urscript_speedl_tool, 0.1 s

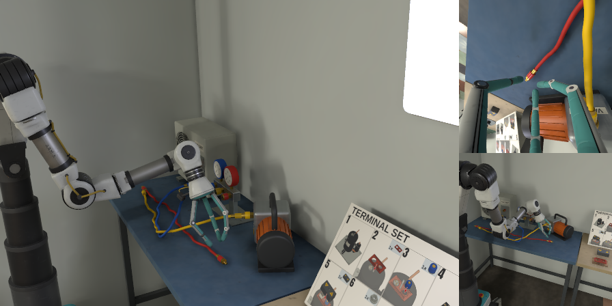R -61 747 1404, 33 88 -34, 80 -7 60, 26, tips 0 -37 199, 9 5 200, -9 5 199. Base. Camera 815, -1 31 95, 100 4 0

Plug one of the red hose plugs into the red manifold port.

speedl(in_tool([0.003, -0.005, 0.017, 0.02, 0.02, 0.02]), a=5)
rq_move(216)
set_thumb([0.000, 0.000, 0.000])
set_index([0.000, 0.000, 0.000])
set_middle([0.000, 0.000, 0.000])
set_base([0.000, 0.000, 0.00])
